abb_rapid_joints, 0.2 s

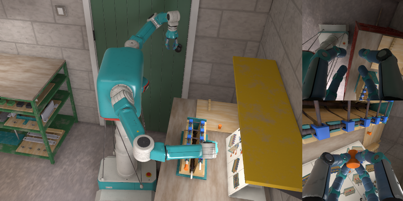R joints 38 79 -35 79 -51 71 140, 499 -421 208, 24 69 -68, 71 36 61, 14, tips 0 -14 122, 16 0 122, 0 14 123, -13 0 122. L joints 87 82 -40 121 -56 114 115, 313 302 413, 0 0 -100, 70 71 0, 34, tips 0 23 123, 24 0 123, 0 -24 123, -24 0 124. Torso joints 451. Base. Camera 191 -1390 1287, 0 78 -62, 100 2 1
T_ROB_R: MoveAbsJ [38.5,79.0,-35.3,79.0,-51.3,70.9,140.4], vmax, fine, tool0;
T_ROB_R: g_MoveTo 14.2;
T_ROB_R: Set_thumb [0.0,-13.5,122.1];
T_ROB_R: Set_index [15.5,0.0,121.9];
T_ROB_R: Set_middle [0.0,14.1,122.6];
T_ROB_R: Set_ring [-13.1,0.0,122.4];
T_ROB_L: MoveAbsJ [87.2,81.7,-40.3,120.6,-55.9,113.6,114.9], vmax, fine, tool0;
T_ROB_L: g_MoveTo 33.5;
T_ROB_L: Set_thumb [0.0,23.4,122.8];
T_ROB_L: Set_index [23.7,0.0,123.4];
T_ROB_L: Set_middle [0.0,-23.5,123.0];
T_ROB_L: Set_ring [-24.1,0.0,123.5];
Set_torso [450.5];
Set_base [0.0,0.0,0.0];

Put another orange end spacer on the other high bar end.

T_ROB_R: MoveAbsJ [37.9,79.4,-35.7,75.8,-47.4,73.3,145.0], vmax, fine, tool0;
T_ROB_R: g_MoveTo 0.6;
T_ROB_R: Set_thumb [1.0,0.8,114.2];
T_ROB_R: Set_index [-6.4,-2.0,108.9];
T_ROB_R: Set_middle [4.0,-5.9,111.0];
T_ROB_R: Set_ring [5.2,-2.0,112.2];
T_ROB_L: g_MoveTo 33.4;
T_ROB_L: Set_thumb [0.0,23.0,122.9];
T_ROB_L: Set_index [23.8,0.0,123.3];
T_ROB_L: Set_middle [0.0,-24.5,123.0];
T_ROB_L: Set_ring [-24.2,0.0,123.5];
Set_base [0.2,0.0,0.0];
